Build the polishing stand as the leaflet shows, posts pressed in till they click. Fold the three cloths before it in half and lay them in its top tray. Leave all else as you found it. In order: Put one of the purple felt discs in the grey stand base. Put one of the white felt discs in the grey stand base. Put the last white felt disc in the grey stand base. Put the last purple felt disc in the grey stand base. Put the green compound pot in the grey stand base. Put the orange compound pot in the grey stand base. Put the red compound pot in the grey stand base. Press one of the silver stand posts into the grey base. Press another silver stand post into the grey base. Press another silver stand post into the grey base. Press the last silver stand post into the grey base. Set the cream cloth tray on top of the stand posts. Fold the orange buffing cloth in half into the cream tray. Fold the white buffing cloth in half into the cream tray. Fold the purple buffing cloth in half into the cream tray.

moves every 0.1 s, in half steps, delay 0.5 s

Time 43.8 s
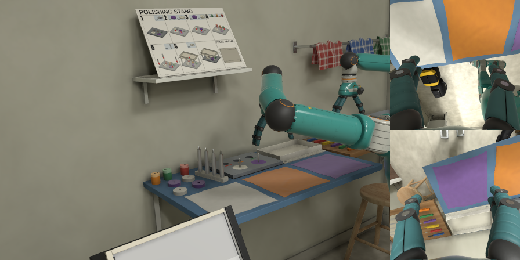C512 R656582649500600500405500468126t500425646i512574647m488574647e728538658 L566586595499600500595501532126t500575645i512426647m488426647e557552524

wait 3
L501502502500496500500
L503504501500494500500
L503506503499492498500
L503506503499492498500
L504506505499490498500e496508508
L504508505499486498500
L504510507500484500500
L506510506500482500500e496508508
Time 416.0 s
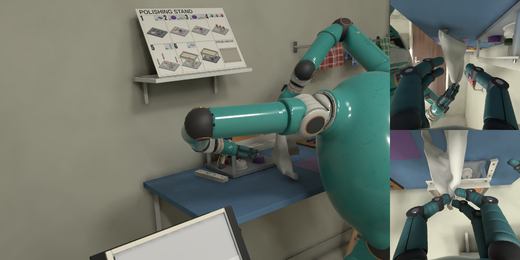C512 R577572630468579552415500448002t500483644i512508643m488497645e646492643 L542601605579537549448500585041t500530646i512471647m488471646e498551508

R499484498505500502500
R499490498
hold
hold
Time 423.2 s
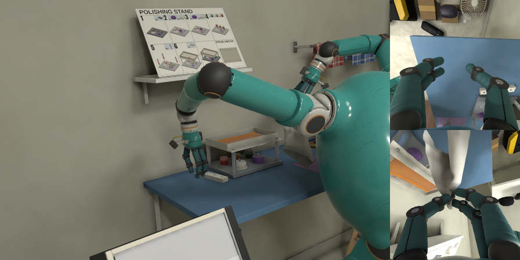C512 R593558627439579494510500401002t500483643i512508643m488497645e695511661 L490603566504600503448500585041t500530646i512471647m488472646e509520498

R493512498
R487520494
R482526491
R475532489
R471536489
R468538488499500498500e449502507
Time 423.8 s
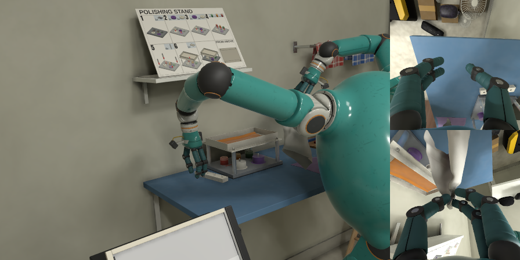C512 R592558627439579494510500400002t500483643i512508643m488497645e695511662 L490603566504600503448500585041t500530646i512471647m488472646e509520498

R468538488501498496500
R466534486
R464532487501498497500
R463534485501496496500
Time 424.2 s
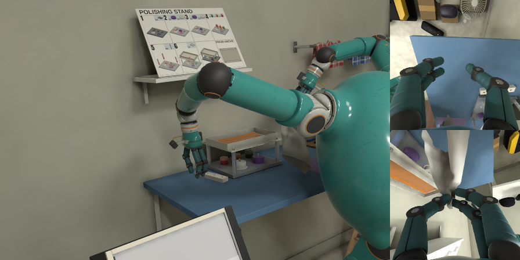C512 R588563625440579494510500401002t500483643i512508643m488497645e689512663 L490603566504600503448500585041t500530646i512471647m488472646e509520498

R464532487501496496500
R464532487501496496500
R464532487
R463532485501498497500
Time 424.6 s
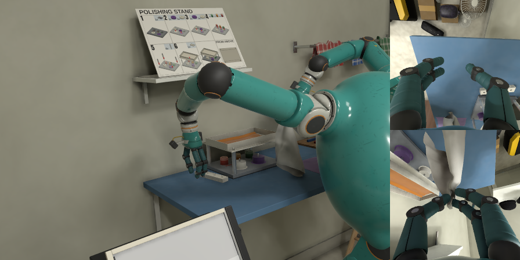C512 R581571622441581494511500401002t500483643i512508643m488497645e678513665 L490603566504600503448500585041t500530646i512471647m488472646e509520498

R463532485501496496500e449508492
R465532484501496496500
R463532485501496496500
R464532487501498496500
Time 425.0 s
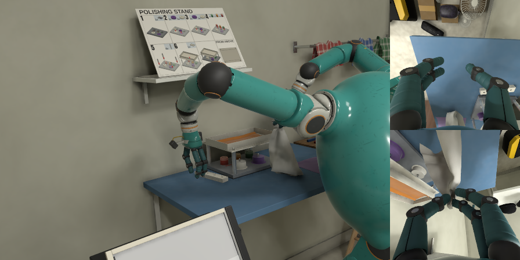C512 R573580619445583492514500401002t500483643i512508643m488497645e663516666 L490603566504600503448500585041t500530646i512471647m488472646e509520498

R464534487501498496500
R466534486502498493500
R465534484502498493500
R465532484502498493500
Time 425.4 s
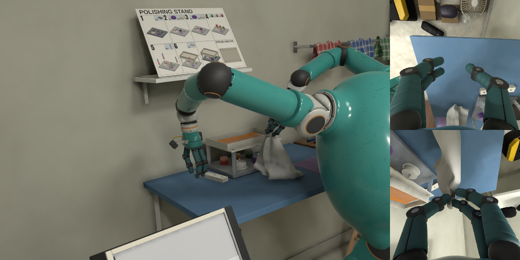C512 R566586616447584491516500401002t500483643i512508643m488497645e654518664 L490603566504600503448500585041t500530646i512471647m488472646e509520498

R466534486501496491500
R466534486503498490500
R464534487504498492500
R463534485502498493500e454516471
